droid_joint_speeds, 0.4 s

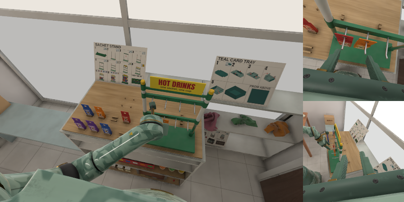R joints 43 73 -20 86 -75 92 69, 459 -385 584, 38 84 -40, 90 -22 39, 31. L joints 14 10 -47 104 26 -102 79, 412 60 199, 52 0 -85, -1 -100 0, 64. Torso joints 600. Base. Head 12 50. Camera 89 15 774, 63 13 -76, 21 -98 0

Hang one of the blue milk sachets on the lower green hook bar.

[0.00, 0.00, 0.00, -0.01, 0.00, 0.01, -0.01, 0.71, -0.20, 0.65, 0.28, 0.26, 0.44, 0.29, -0.30, 0.42, 0.000, 0.000, 0.000, 0.000, 0.00, 0.00]
